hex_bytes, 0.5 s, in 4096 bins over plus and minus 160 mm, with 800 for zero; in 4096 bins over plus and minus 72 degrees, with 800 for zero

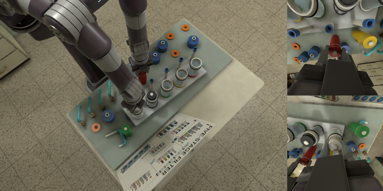R -70 835 240, 0 100 0, -56 0 -83, 40. L -43 862 418, 0 100 0, -94 0 -34, 40. Base. Camera 1854, -4 95 32, 100 4 0

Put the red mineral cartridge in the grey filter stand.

7F880388A7FB8097FF6A38636162C98007FA74CAD7800800800
